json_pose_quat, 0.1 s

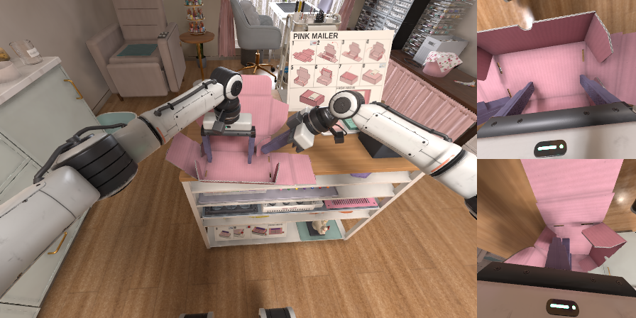R 579 -116 747, 25 59 -77, -92 40 0, 0. L 573 3 715, 1 0 -100, 10 100 0, 120. Base. Head -3 48. Camera 147 -4 1183, 67 -4 -74, -5 -100 0
{"right": {"position": [0.579, -0.116, 0.747], "rotation": [0.285, -0.516, 0.785, 0.188], "gripper": 0.000}, "left": {"position": [0.573, 0.003, 0.715], "rotation": [0.003, 0.048, 0.999, 0.000], "gripper": 0.120}, "base": [0.000, 0.000, 0.000], "head": [-0.053, 0.838]}

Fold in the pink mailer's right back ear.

{"right": {"position": [0.584, -0.111, 0.743], "rotation": [0.285, -0.516, 0.785, 0.189]}, "left": {"position": [0.573, 0.002, 0.705], "rotation": [0.002, 0.048, 0.999, 0.000]}}
